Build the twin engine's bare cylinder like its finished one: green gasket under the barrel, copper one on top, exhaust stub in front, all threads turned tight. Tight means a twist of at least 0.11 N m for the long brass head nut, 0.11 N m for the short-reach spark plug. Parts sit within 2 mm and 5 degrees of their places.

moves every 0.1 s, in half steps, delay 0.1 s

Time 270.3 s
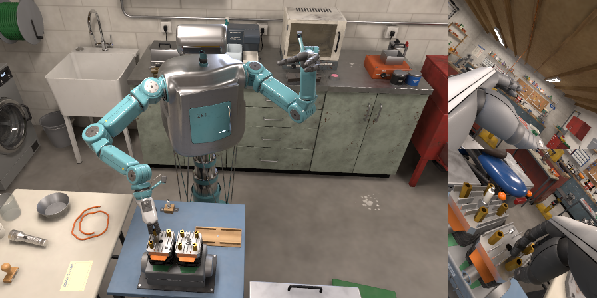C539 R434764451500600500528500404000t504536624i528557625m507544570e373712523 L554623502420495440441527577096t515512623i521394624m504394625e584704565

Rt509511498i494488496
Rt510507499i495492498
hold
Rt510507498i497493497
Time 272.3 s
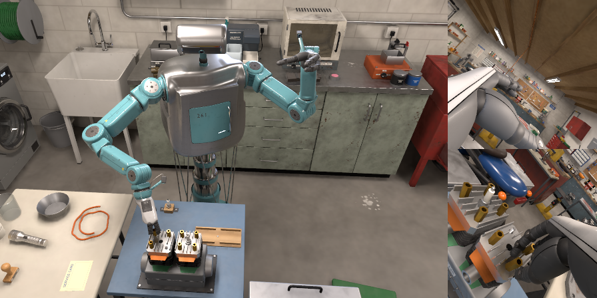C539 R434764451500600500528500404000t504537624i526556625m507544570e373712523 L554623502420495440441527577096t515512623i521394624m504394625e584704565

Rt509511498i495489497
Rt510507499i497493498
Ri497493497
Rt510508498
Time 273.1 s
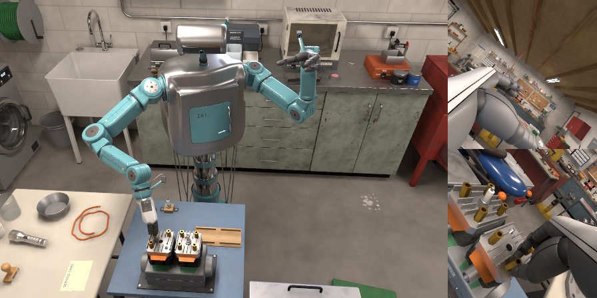C539 R434764450500600500528500404001t511535624i519557625m507544570e373712523 L554623502420495440441527577096t515512623i521394624m504394625e584704565

hold
Rt507513496
Rt503499500i499502500
Rt502496499i499505499
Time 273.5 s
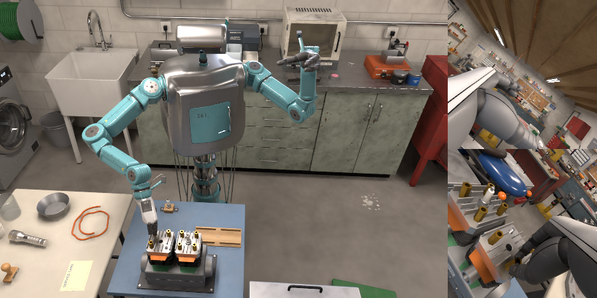C539 R434764450500600500528500404003t516534625i516559625m507544570e373712523 L554623502420495440441527577096t515512623i521394624m504394625e584704565

Rt500496499
Rt495498500i503502500
Rt490501500i508499500
Rt489505500i511496500
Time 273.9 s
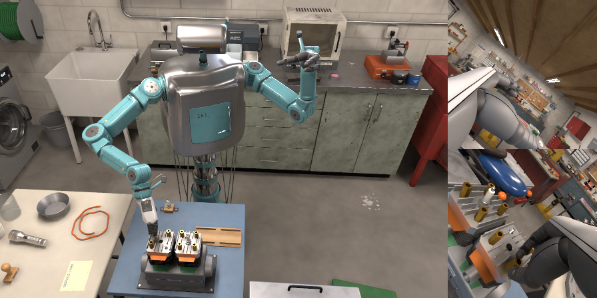C539 R434764451500600500528500404008t511531624i520562625m507544570e373712523 L554623502420495440441527577096t515512623i521394624m504394625e584704565

Rt492506500i508494500
Rt499508499i502493499
Rt505510499i496490498
Rt509511498i495489497
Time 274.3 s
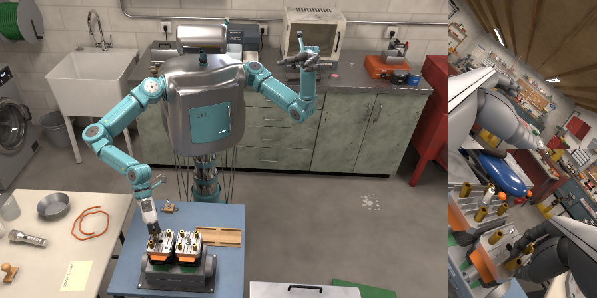C539 R434764451500600500528500404000t505538624i526554624m507544570e373712523 L554623502420495440441527577096t515512623i521394624m504394625e584704565

Rt510507499i496493498
hold
Ri496493497
Rt509508497
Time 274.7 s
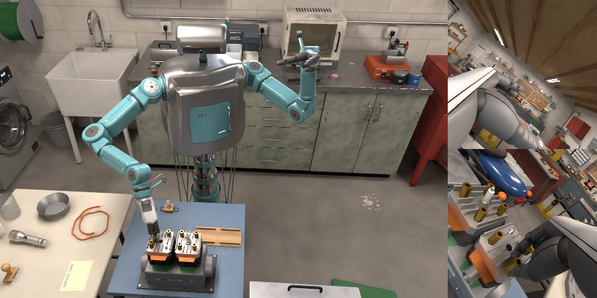C539 R434764450501600500528500404000t508537624i523555625m507544570e373712523 L554623502420495440441527577096t515512623i521394624m504394625e584704565

Rt510509497i496492496
R500502500t510510496
Rt509511496i497490496
Rt508512496
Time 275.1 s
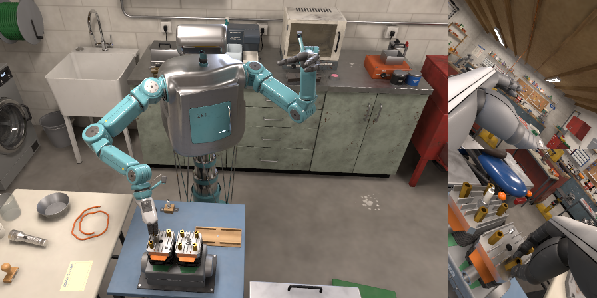C539 R434764450500600500528500404001t512535624i519557625m507544570e373712523 L554623502420495440441527577096t515512623i521394624m504394625e584704565

hold
Rt503500500i498501500
Rt503497500i499504500
Rt502496499i499505499
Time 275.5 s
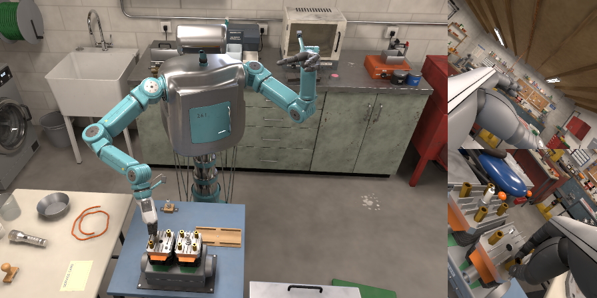C539 R434764450501600500528500404005t516533625i516560625m507544570e373712523 L554623502420495440441527577096t515512623i521394624m504394625e584704565

Rt498497499i502503499
Rt492500500i507501500
Rt488503500i510497500
Rt489506500i509495500
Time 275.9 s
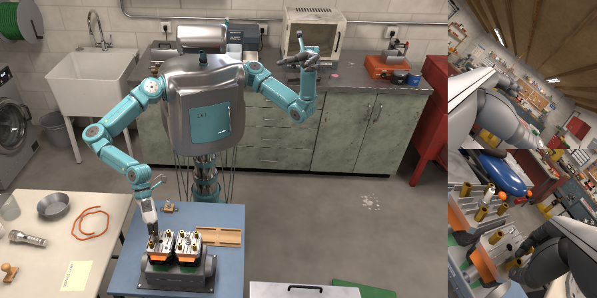C539 R434764451500600500528500404007t509531624i523562625m507544570e373712523 L554623502420495440441527577096t515512623i521394624m504394625e584704565

Rt496507500i504493500
Rt503509499i498491499
Rt509511498i495489497
Rt511508499
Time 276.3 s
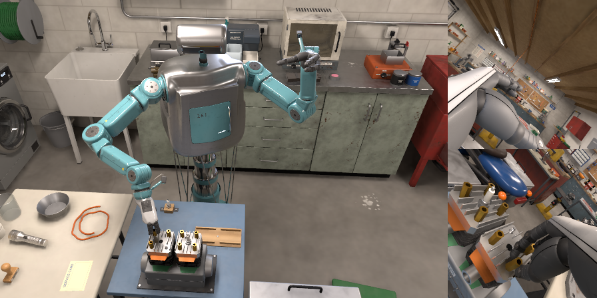C539 R434764451500600500528500404000t506539624i525554625m507544570e373712523 L554623502420495440441527577096t515512623i521394624m504394625e584704565

hold
Ri497493497
Rt509508498i496492497
Rt510509497
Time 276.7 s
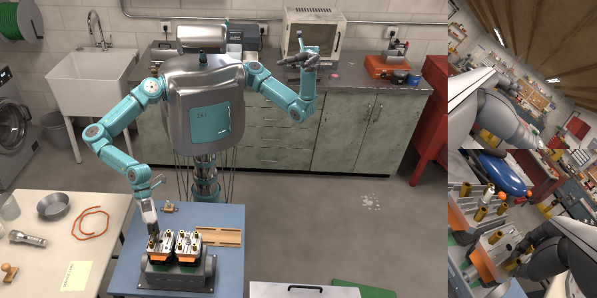C539 R434764450500600500528500404000t508537625i523556625m507544570e373712523 L554623502420495440441527577096t515512623i521394624m504394625e584704565

Rt510510496i496491496
Ri496490496
Rt509512496
hold
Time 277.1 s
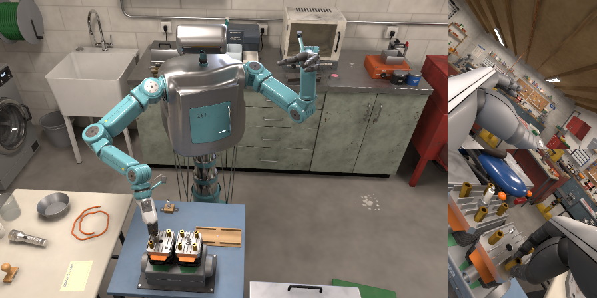C539 R434764450501600500528500404002t513534625i517558625m507544570e373712523 L554623502420495440441527577096t515512623i521394624m504394625e584704565

Rt503501499i499501499
Rt502498499i499503499
Rt502496499i499505499
Rt500497500i501503500
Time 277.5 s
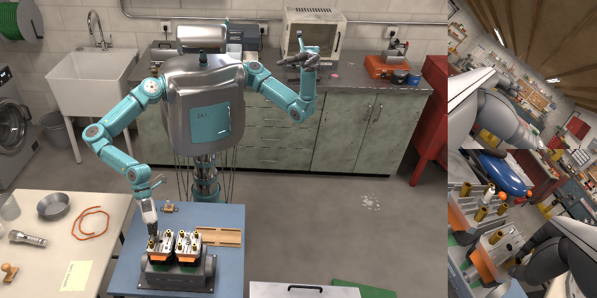C539 R434764451500600500528500404006t516532624i516561624m507544570e373712523 L554623502420495440441527577096t515512623i521394624m504394625e584704565

R500500500t495499500i505501500
Rt489502500i509498500
Rt488505500i510495500
Rt493506500i507494500
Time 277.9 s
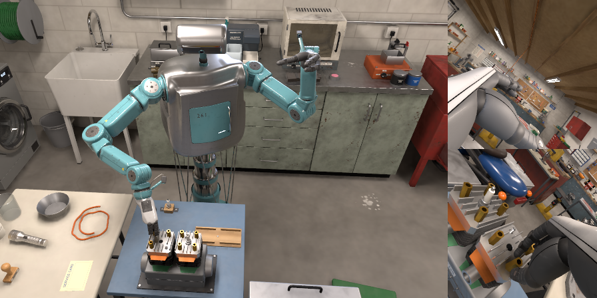C539 R434764451500600500528500404005t506532624i525560625m507544570e373712523 L554623502420495440441527577096t515512623i521394624m504394625e584704565

Rt501508499i501493499
Rt507511499i496490498
Rt509511498i494489497
Rt510507499i496493498
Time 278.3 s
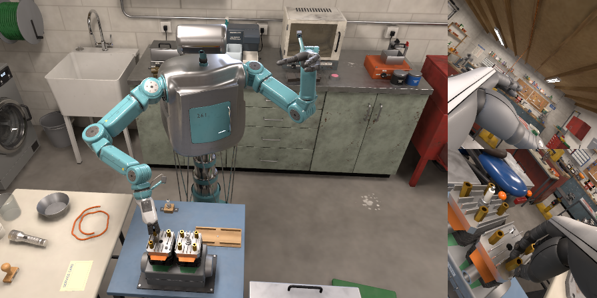C539 R434764451500600500528500404000t506538624i525554625m507544570e373712523 L554623502420495440441527577096t515512623i521394624m504394625e584704565

hold
Rt510508498i497493497
Rt509509497i496492496
Rt510510496i496492496
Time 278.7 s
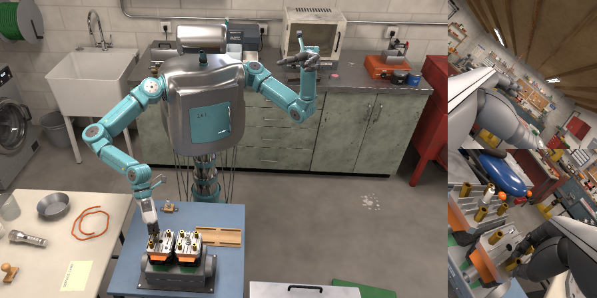C539 R434764450501600500528500404000t509536625i522556625m507544570e373712523 L554623502420495440441527577096t515512623i521394624m504394625e584704565

Ri496491496
Rt509512496
hold
hold
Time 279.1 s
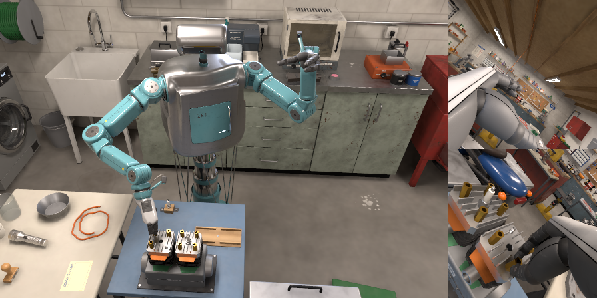C539 R434764450500600500528500404002t514534624i517558625m507544570e373712523 L554623502420495440441527577096t515512623i521394624m504394625e584704565

Rt503499499i499501500
Rt502496499i498504500
Ri499504499
Rt497498500i503503500
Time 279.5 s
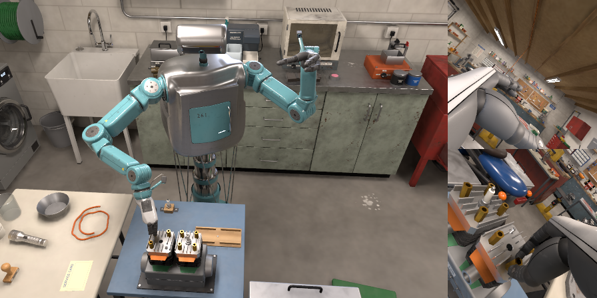C539 R434764451500600500528500404007t516531624i515561625m507544570e373712523 L554623502420495440441527577096t515512623i521394624m504394625e584704565

Rt492501500i508500500
Rt488504500i510497500
Rt490505500i509495500
Rt497507500i503493499
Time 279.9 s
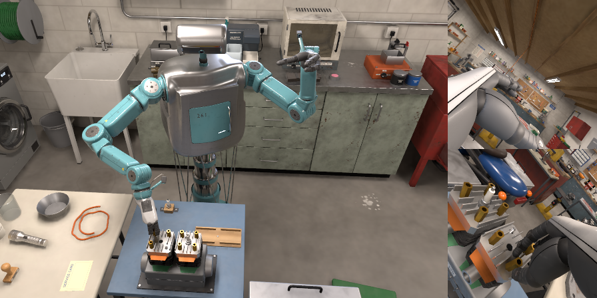C539 R434764451500600500528500404003t505534624i526559625m507544570e373712523 L554623502420495440441527577096t515512623i521394624m504394625e584704565

Rt504509499i497491498
Rt509511498i495488497
Rt510508499i496492498
hold
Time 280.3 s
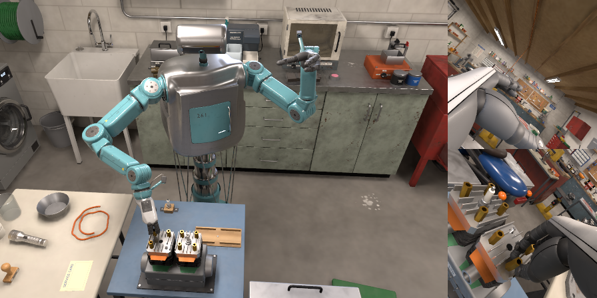C539 R434764451500600500528500404000t506538624i525554625m507544570e373712523 L554623502420495440441527577096t515512623i521394624m504394625e584704565

Rt509507498i496493497
Rt509508498
Rt509509497i496492496
Rt509510497
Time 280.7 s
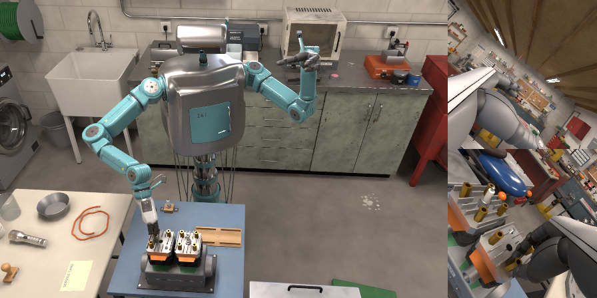C539 R434764450501600500528500404000t509536624i522556625m507544570e373712523 L554623502420495440441527577096t515512623i521394624m504394625e584704565

Rt509511496i497491496
hold
Rt508512496
Rt502500500i499501500
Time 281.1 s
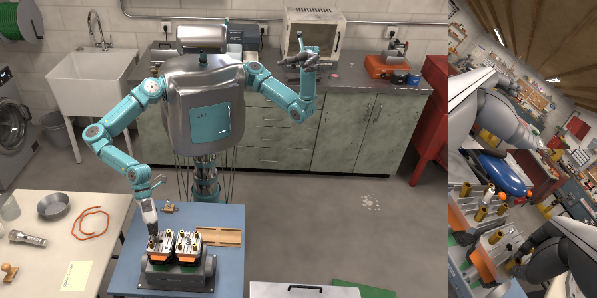C539 R434764450500600500528500404002t513535624i518558625m507544570e373712523 L554623502420495440441527577096t515512623i521394624m504394625e584704565

Rt501497500i500503500
Rt500496499i500505499
Rt498497499i502503499
Rt494500500i505500500
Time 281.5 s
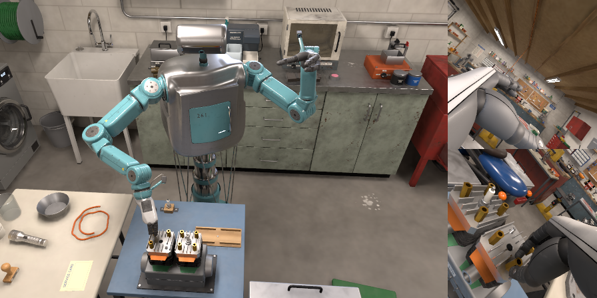C539 R434764451500600500528500404008t513531624i518562625m507544570e373712523 L554623502420495440441527577096t515512623i521394624m504394625e584704565

Rt492503500i508497500
Rt492505500i508495500
Rt496506500i504495500
Rt503508500i499492499
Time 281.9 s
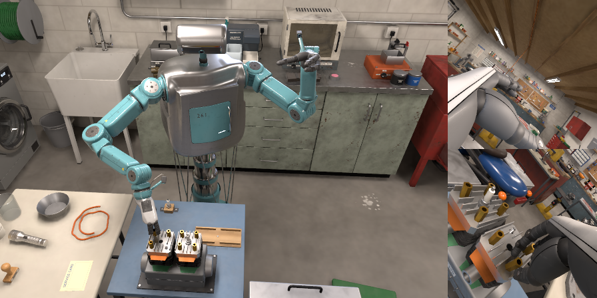C539 R434764451500600500528500404001t504535624i527558625m507544570e373712523 L554623502420495440441527577096t515512623i521394624m504394625e584704565

Rt508511498i495489497
Rt509511498i494489497
Rt510507499i496493498
hold
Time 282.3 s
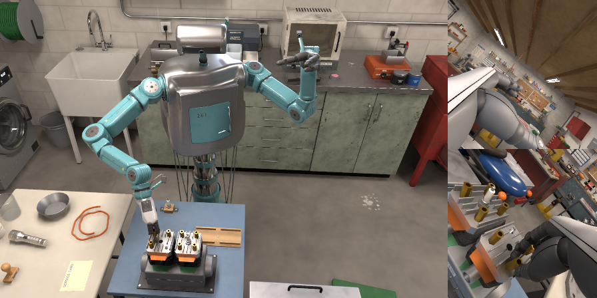C539 R435764451501600500528500404000t507538624i523555625m507544570e373712523 L554623502420495440441527577096t515512623i521394624m504394625e584704565

R500502500i498493497
hold
hold
hold
